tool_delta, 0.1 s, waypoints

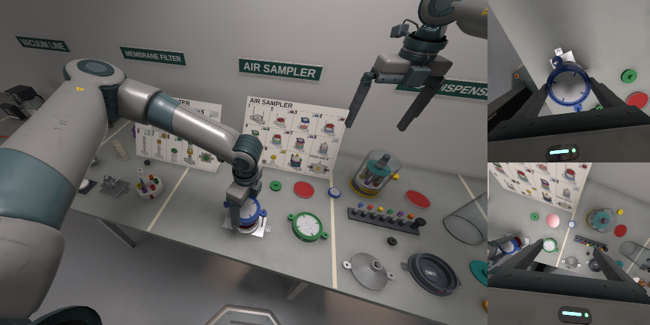R 357 308 434, 0 100 0, 99 0 -11, 128. L 3 575 328, 0 100 0, 50 0 87, 103. Base. Camera 677, 0 73 69, 100 0 0

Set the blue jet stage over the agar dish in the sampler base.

R500500500 L500500547500500499487 B500501500
